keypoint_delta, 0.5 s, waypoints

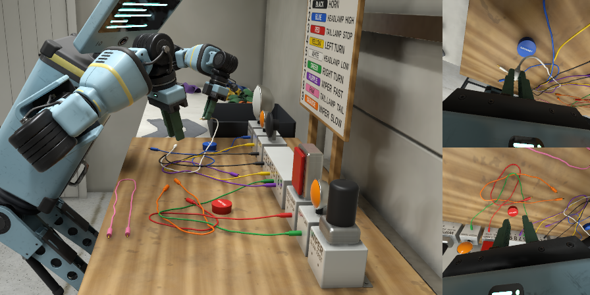R -101 298 1073, 22 96 15, -56 0 83, 26. L -42 396 1669, -30 94 -17, 46 -1 -89, 10. Base. Camera 519, 1 30 96, 100 -3 0

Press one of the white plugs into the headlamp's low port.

R500500500 L507500535542500482533499446 B499500500
